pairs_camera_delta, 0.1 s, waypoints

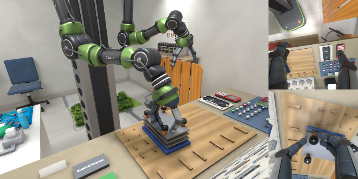R 105 126 536, 7 93 37, -71 -21 67, 34, tips 0 -26 145, 12 25 146, -12 25 147. L 286 -155 896, 7 92 37, 96 -16 22, 126, tips 0 75 145, 12 -74 147, -12 -74 147. Base. Camera 429, -7 -93 -37

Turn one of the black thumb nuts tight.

R: position x=-1 y=+0 z=+2 rotation rx=+0.1 ry=+1.3 rz=+0.6 grip=-17 thumb thumb_x=+0 thumb_y=+11 thumb_z=+0 index index_x=+0 index_y=-10 index_z=+0 middle middle_x=+0 middle_y=-11 middle_z=+0 | L: position x=+0 y=+0 z=+0 rotation rx=+0.0 ry=-0.1 rz=-0.1 | base forward=+0 left=+0 turn_left=+0.0
